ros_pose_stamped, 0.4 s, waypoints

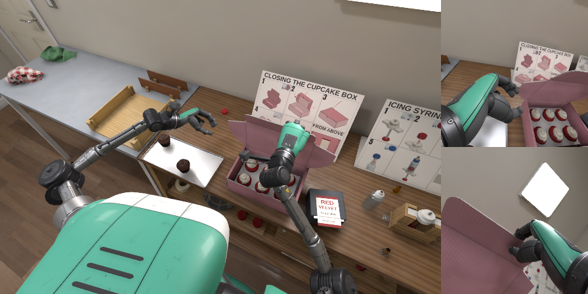R 577 -77 310, 75 0 -67, 67 0 75, 0, tips 15 42 123, 25 54 125, 6 54 125, -10 41 57, -22 41 52. L 531 208 243, 17 -75 -65, -97 -23 2, 30, tips 15 -25 124, 23 -69 125, 7 -69 125, -10 -40 66, -21 -39 60. Base. Camera 32 -150 913, 51 33 -79, 47 -88 -7
right_pose: {position: {x: 0.5765, y: -0.0771, z: 0.3099}, orientation: {x: 0.646, y: 0.645, z: 0.289, w: 0.289}}
right_gripper: {position: 0.0000}
right_thumb: {thumb_x: 0.0153, thumb_y: 0.0421, thumb_z: 0.1233}
right_index: {index_x: 0.0247, index_y: 0.0538, index_z: 0.1252}
right_middle: {middle_x: 0.0063, middle_y: 0.0539, middle_z: 0.1252}
right_ring: {ring_x: -0.0101, ring_y: 0.0414, ring_z: 0.0567}
right_little: {little_x: -0.0215, little_y: 0.0408, little_z: 0.0516}
left_pose: {position: {x: 0.5310, y: 0.2076, z: 0.2434}, orientation: {x: 0.715, y: -0.558, z: 0.325, w: 0.268}}
left_gripper: {position: 0.0297}
left_thumb: {thumb_x: 0.0153, thumb_y: -0.0246, thumb_z: 0.1242}
left_index: {index_x: 0.0234, index_y: -0.0694, index_z: 0.1251}
left_middle: {middle_x: 0.0065, middle_y: -0.0692, middle_z: 0.1251}
left_ring: {ring_x: -0.0097, ring_y: -0.0401, ring_z: 0.0662}
left_little: {little_x: -0.0214, little_y: -0.0391, little_z: 0.0598}
base: {forward: 0.0000, left: 0.0000, turn_left: 0.000}

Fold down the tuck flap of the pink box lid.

right_pose: {position: {x: 0.5499, y: -0.0779, z: 0.2913}, orientation: {x: 0.598, y: 0.600, z: 0.372, w: 0.379}}
right_gripper: {position: 0.0002}
right_thumb: {thumb_x: 0.0202, thumb_y: 0.0770, thumb_z: 0.1034}
right_index: {index_x: 0.0188, index_y: 0.0340, index_z: 0.1153}
right_middle: {middle_x: 0.0051, middle_y: 0.0361, middle_z: 0.1144}
right_ring: {ring_x: -0.0101, ring_y: 0.0434, ring_z: 0.0557}
right_little: {little_x: -0.0212, little_y: 0.0410, little_z: 0.0514}
left_pose: {position: {x: 0.5318, y: 0.2073, z: 0.2430}, orientation: {x: 0.715, y: -0.558, z: 0.325, w: 0.268}}
left_gripper: {position: 0.0288}
left_thumb: {thumb_x: 0.0153, thumb_y: -0.0250, thumb_z: 0.1241}
left_index: {index_x: 0.0239, index_y: -0.0698, index_z: 0.1254}
left_middle: {middle_x: 0.0065, middle_y: -0.0684, middle_z: 0.1251}
left_ring: {ring_x: -0.0100, ring_y: -0.0401, ring_z: 0.0661}
left_little: {little_x: -0.0211, little_y: -0.0384, little_z: 0.0585}
base: {forward: 0.0002, left: -0.0002, turn_left: 0.001}
